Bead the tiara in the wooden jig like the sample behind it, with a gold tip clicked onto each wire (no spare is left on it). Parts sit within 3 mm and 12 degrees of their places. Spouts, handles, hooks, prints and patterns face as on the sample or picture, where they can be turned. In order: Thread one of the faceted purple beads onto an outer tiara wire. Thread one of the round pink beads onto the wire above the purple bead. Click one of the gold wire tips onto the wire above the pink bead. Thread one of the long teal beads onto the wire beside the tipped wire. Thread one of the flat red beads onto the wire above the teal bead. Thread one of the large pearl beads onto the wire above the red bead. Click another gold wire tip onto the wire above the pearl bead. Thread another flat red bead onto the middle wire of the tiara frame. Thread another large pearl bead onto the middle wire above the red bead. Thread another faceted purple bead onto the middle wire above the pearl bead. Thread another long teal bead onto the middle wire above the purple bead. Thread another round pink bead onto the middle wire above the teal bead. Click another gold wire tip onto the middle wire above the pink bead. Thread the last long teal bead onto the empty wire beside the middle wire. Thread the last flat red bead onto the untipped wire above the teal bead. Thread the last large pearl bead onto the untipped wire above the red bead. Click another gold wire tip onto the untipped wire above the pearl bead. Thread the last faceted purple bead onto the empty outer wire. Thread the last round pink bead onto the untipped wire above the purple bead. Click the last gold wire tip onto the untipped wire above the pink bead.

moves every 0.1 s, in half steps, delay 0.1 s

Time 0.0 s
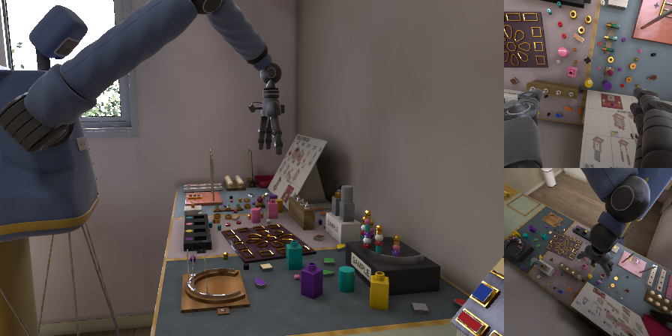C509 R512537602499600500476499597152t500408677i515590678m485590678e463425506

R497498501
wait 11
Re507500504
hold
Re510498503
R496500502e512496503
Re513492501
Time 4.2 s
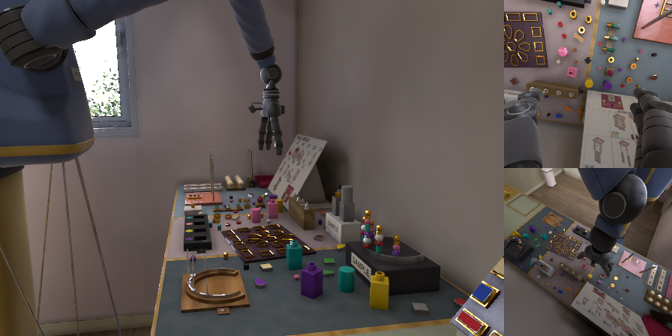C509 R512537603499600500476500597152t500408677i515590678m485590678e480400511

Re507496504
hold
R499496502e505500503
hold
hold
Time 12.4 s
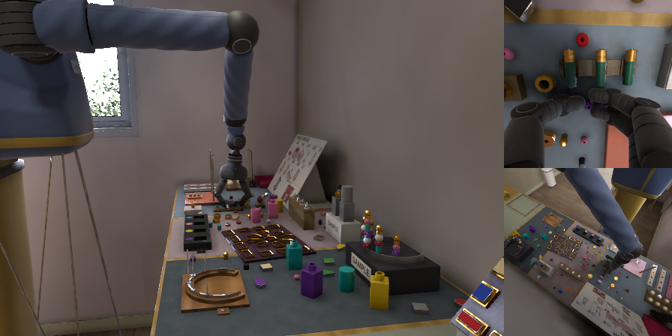C509 R472598626490599499401490492005t500485658i515509659m485515660e485445542

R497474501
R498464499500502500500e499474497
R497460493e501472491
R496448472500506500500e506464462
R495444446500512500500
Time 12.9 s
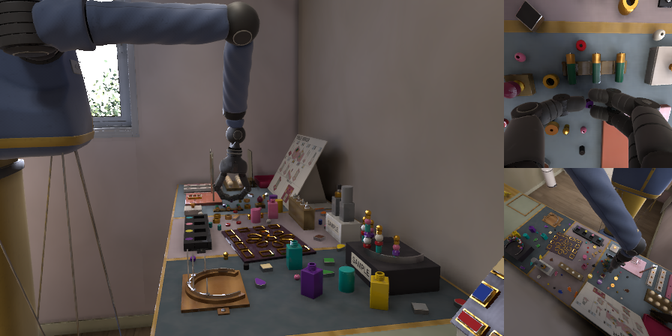C509 R472589623490599499401490495004t500485658i515509659m485514660e486437537

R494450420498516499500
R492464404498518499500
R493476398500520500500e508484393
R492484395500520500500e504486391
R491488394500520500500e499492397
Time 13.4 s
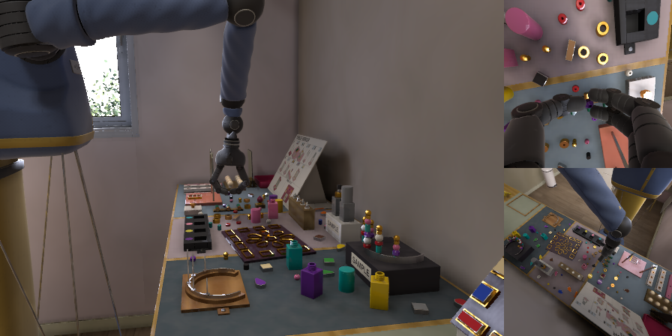C509 R471580598491600501401491512004t500485658i515509659m485514660e488430510

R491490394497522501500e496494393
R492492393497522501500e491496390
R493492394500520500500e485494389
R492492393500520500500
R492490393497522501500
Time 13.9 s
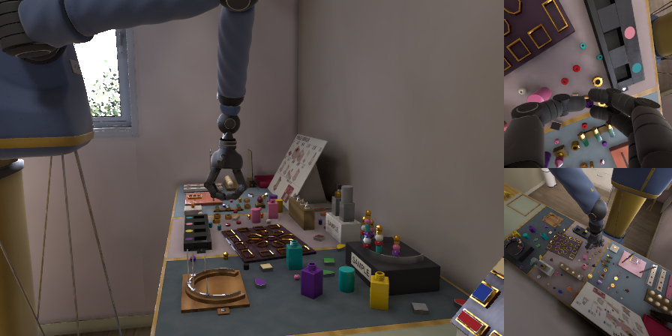C509 R470578568492600503405491531004t500485658i515509659m485514660e485428479

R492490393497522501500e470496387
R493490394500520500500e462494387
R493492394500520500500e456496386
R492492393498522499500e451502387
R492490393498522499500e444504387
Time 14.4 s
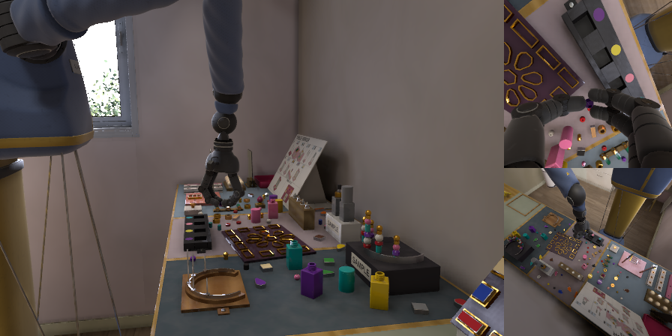C509 R469576539493600505414492550004t500485658i515509659m485514660e475427448

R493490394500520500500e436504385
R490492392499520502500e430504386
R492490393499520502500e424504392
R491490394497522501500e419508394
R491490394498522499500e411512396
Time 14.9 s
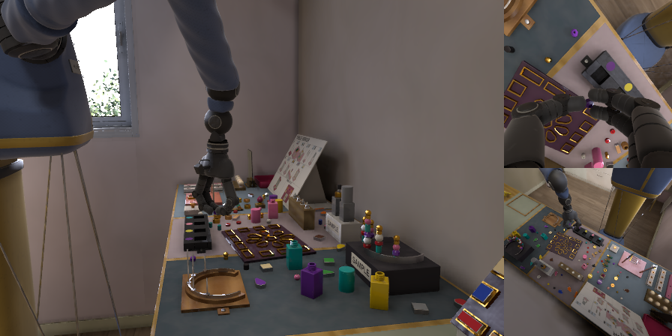C509 R467574509494600506425491566004t500485658i515509659m485514660e455427417

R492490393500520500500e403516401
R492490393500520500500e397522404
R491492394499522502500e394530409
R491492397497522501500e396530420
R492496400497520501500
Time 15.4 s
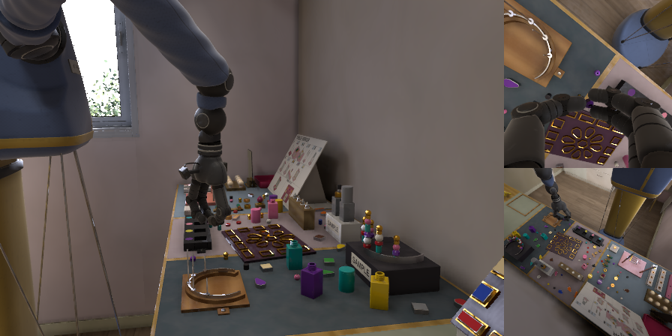C509 R466573480494599508440490579004t500485658i515509659m485514660e427434391

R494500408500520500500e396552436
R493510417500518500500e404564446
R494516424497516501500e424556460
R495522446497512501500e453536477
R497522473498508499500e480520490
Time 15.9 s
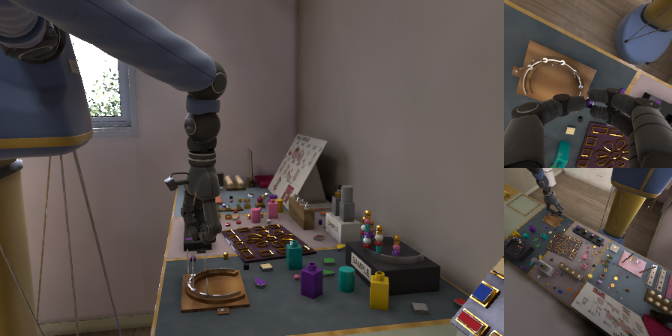C509 R465576459495599510453489588004t500485658i515509659m485514660e405447378

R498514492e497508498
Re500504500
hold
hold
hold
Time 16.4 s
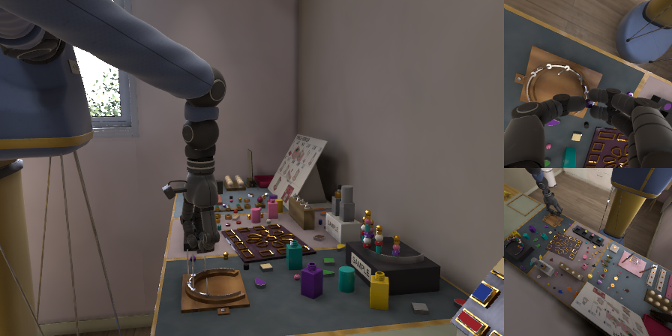C509 R465578457496600509454490588004t500485658i515509659m485514660e404448377

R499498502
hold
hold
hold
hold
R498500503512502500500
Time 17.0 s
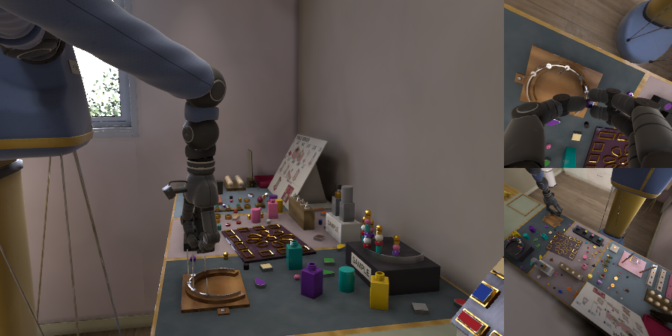C509 R465579458496600509454490588004t500485658i515509659m485514660e404448377

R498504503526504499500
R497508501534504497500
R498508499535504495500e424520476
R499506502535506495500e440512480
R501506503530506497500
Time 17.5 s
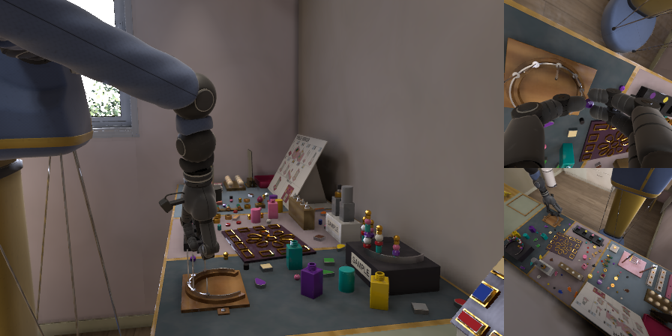C509 R465581459498593536457466584004t500485658i515509659m485514660e388452372

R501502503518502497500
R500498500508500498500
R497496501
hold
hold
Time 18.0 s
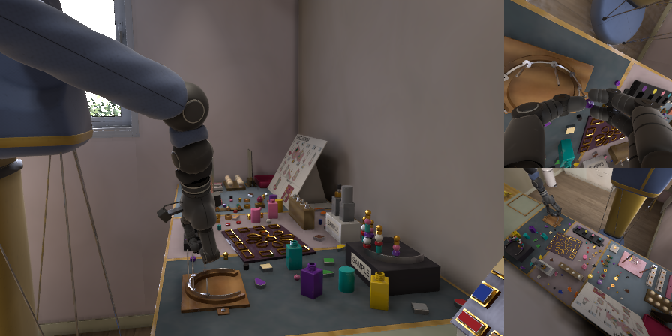C509 R466581459499590544458460581004t500485658i515509659m485514660e384453371

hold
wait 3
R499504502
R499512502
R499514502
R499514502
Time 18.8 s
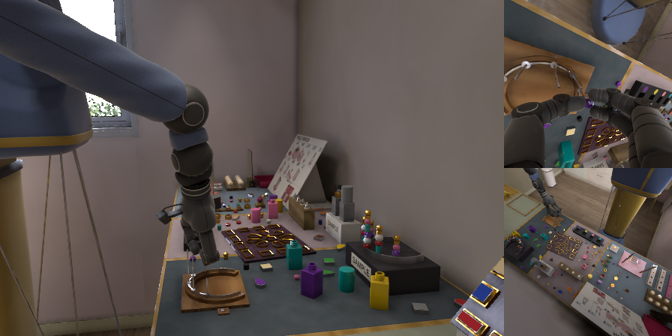C509 R466583459499590544458460581004t500485658i515509659m485514660e386453371

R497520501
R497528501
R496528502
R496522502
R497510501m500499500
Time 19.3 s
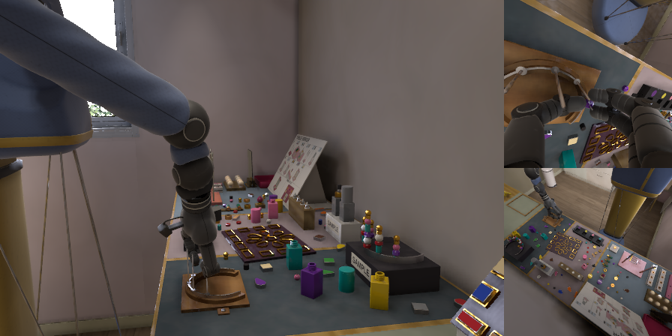C509 R466590459499590544458460581004t500485658i515509659m485514660e390452372

Rt500499500i500501500m500501500
Rt500497500i500503500m500503500
Rt500496500i500504500m500504500
Ri500505500m500503500
Ri500505501
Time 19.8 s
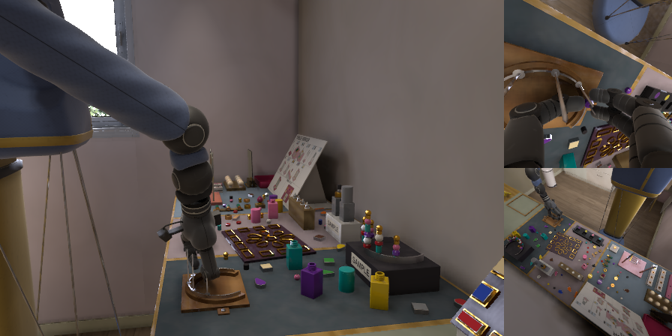C509 R466591459499590544458460581010t500482658i515512659m485517660e390452372

Rt500499501i500504501
Ri500503501
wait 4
R499496502
hold
hold
hold
R497484501t500499500i500502500m500501500
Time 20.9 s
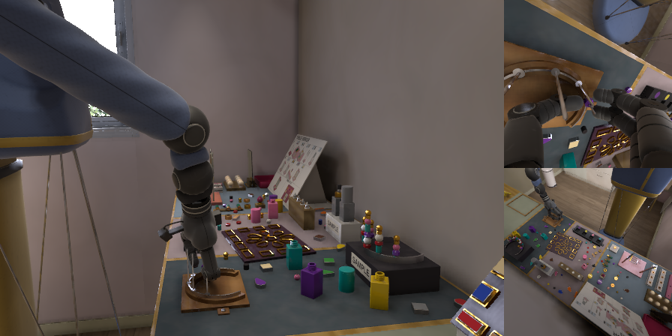C509 R466591459499590544458460581014t500481659i515517660m485518660e390452372

R496468502
R496450502
R496438502t500499500
R498426503498496499500e475494492
R505424503495490497500
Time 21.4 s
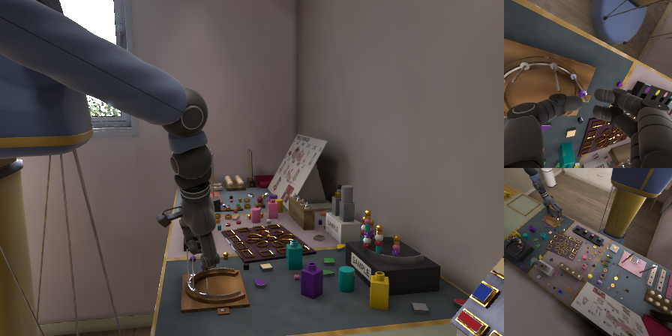C509 R466580459500590544457460581016t500480659i515519660m485519660e383452370

R530442504488482493500
R558470504485476491500
R578500507482472492500
R584522503482472492500
R584530503482472492500e604496543
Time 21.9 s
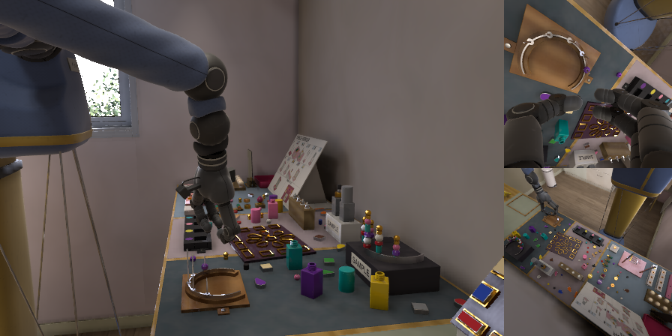C509 R479572459499594533439473575017t500480659i515519660m485519660e401449376

R582528502481472489500
R582528502480472490500
R584528503482472492500
R584532503481470493500
R580534503480470495500e598498565
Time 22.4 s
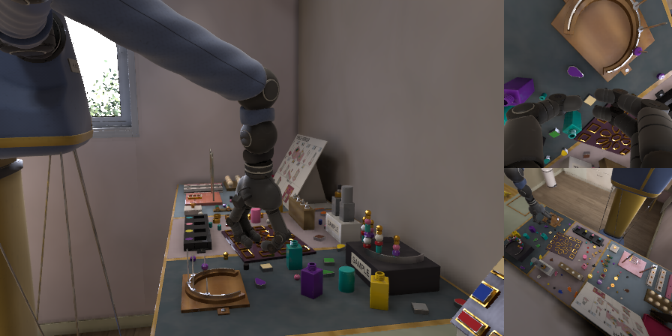C509 R503581459499598517420489559017t500480659i515519660m485519660e427448390

R572534503480470495500e593498567
R563530503481472496500e579502563
R541526501484476495500e562506548
R522520502488482497500
R507510500
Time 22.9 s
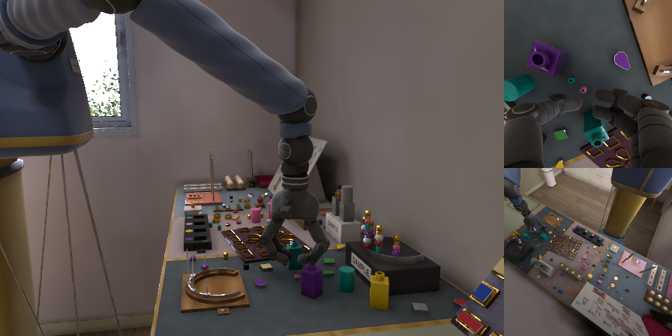C509 R519591459499600502407499537017t500480659i515519660m485519660e445448404

hold
R497496501499500497500
hold
hold
hold
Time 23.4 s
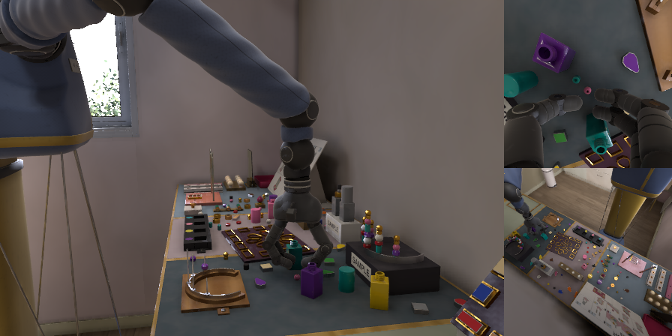C509 R520592460500600500406500535017t500480659i515519660m485519660e446448405

hold
hold
R498506499
R498516496
R498524496
R498526499
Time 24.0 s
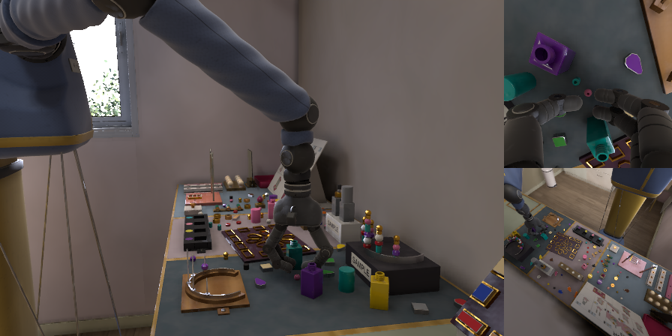C509 R520595459500600500406500535017t500480659i515519660m485519660e446450405

R499520502
R498512503
R496504502
hold
R497500501
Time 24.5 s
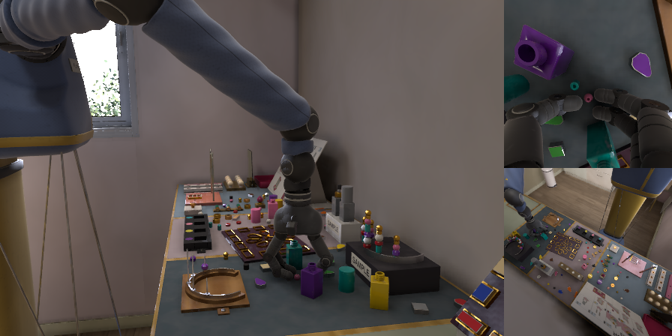C509 R520599459500600500406500535016t500480659i515519660m485518660e447452406

Rm500501500
hold
Rm500502501
Rt500504500i500496501m500497501
R498498503t500505500m500496500
Ri500495500
R499500502t500504500i500495500m500495500
Rt500503500i500495500m500496500
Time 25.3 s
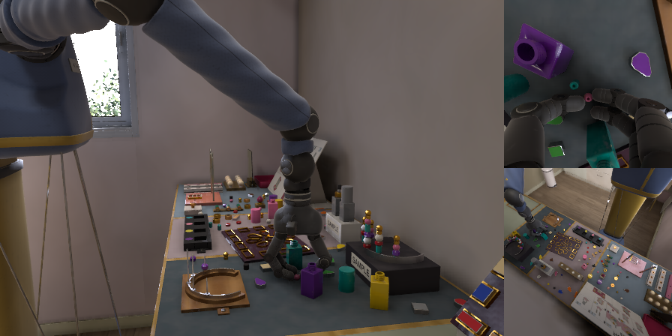C509 R520599459500600500406500535007t500484658i515514660m485514660e447452406

Rt500498500i500500501m500496500
Ri500501500m500496500
Rm500496500
Rt500501500i500500501m500501500
R497498501t500502500i500499500m500501500
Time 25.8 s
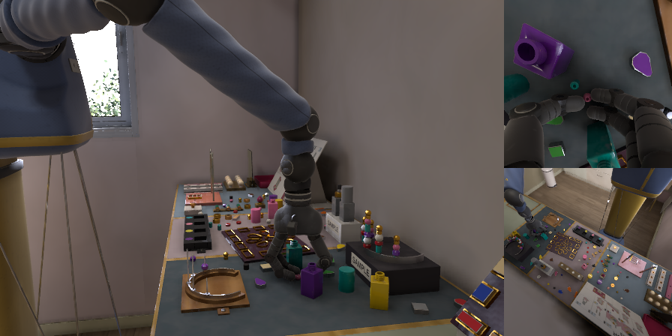C509 R521599459500600500406500535006t500483658i515513659m485509659e447452406

Ri500498500m500501500
hold
hold
R497488501t500502500
R496476502
R492468502m500499500
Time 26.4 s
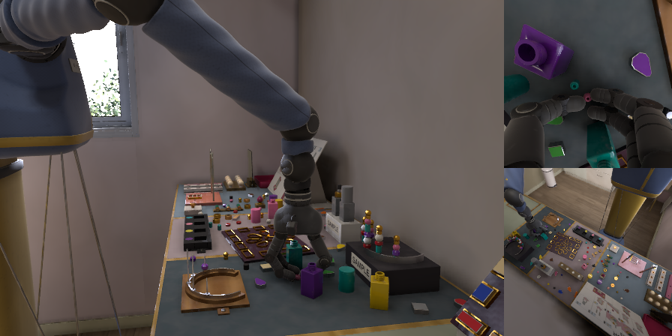C509 R520598459501600500406500535004t500485658i515513660m485510659e446451406

R480464502i500498499
R457462502e477486477
R432462504i500497499m500499500e464482467
R414462504e451492457
R401464506e443498452
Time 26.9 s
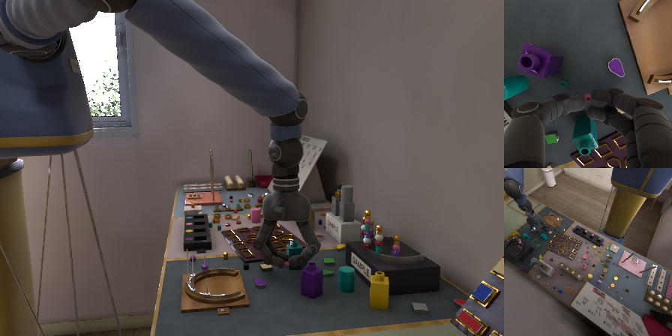C509 R510589459501600500406501535003t500485659i515512660m485509659e437447397

R399466505t500502499e440500455
R399468505e441502458
R401472506e441504463
R405474507e443504466
R411478505
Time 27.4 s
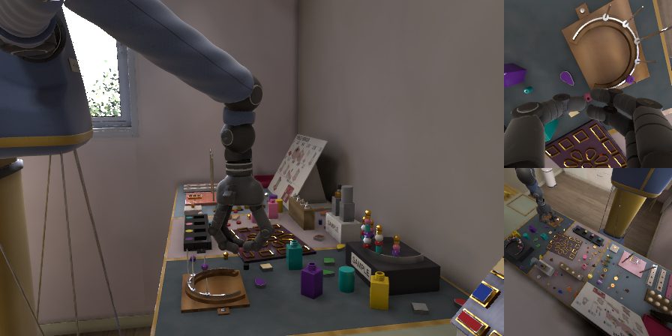C509 R483580460501600500406501535003t500485659i515512660m485509659e419447385

R421486504
R441498505
R463504504
R482504503
hold
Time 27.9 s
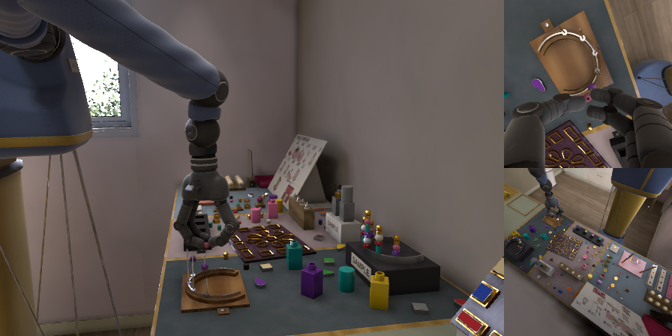C509 R467579461501600500406501535003t500485659i515512660m485509659e412448381

hold
R499496502499500502500
hold
hold
hold
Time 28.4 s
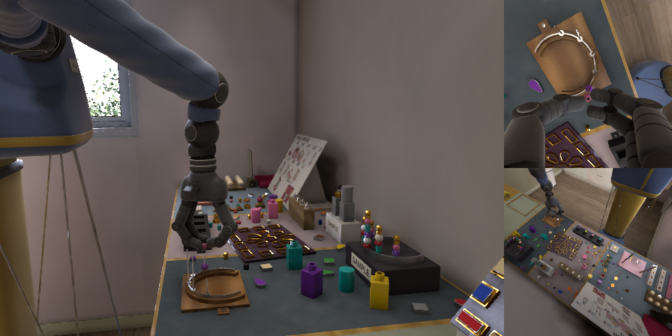C509 R467579461500600500406500535003t500485659i515512660m485509659e412448381

hold
hold
R498498503
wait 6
R497508501
R495520501
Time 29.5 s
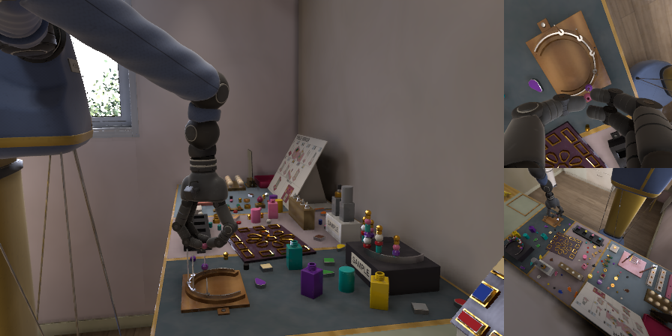C509 R467580461500600500406500535003t500485659i515512660m485509659e413448381

R495522501
R497518501
R497516501
R497514501501500498500
R497514501
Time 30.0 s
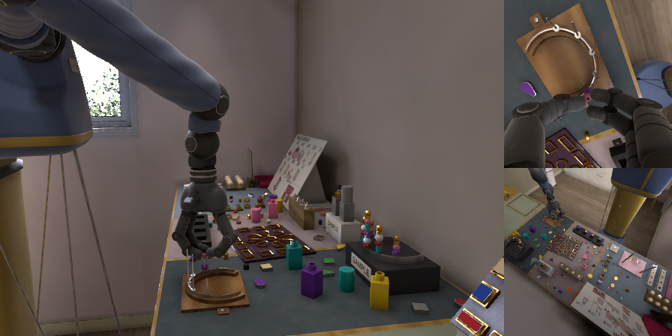C509 R467586461500600500406500535003t500485659i515512660m485509659e414450382

R497514501t500501499i500498499
R499508502t500501500i500499500
Rt500499500i500501500m500501500
Rt500498500i500502500m500503500
Rt500496500i500504500m500504500
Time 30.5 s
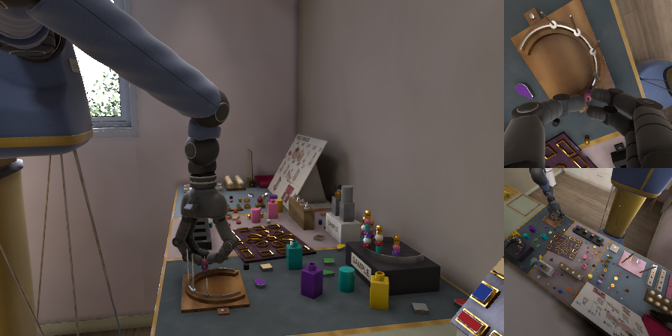C509 R467589461500600500406500535005t500484659i515514660m485510659e415450383

Rt500496500i500504500m500504500
R497498501t500498500i500503500m500505500
Rm500505501
hold
hold
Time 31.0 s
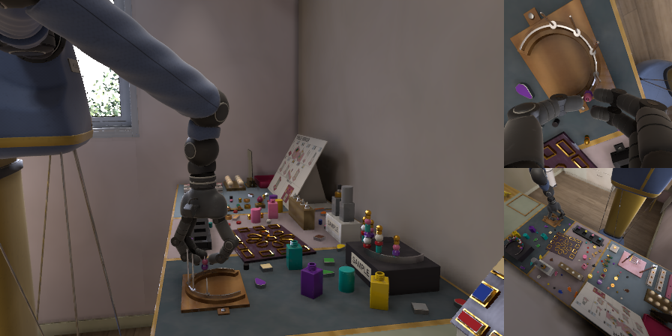C509 R467589461500600500406500535013t500481659i515517660m485516660e415450383

hold
R498484503t500499500i500501500m500502500
R498468503
R497448501500504500500
R499436506500510500500t500499500
R507446527500518500500
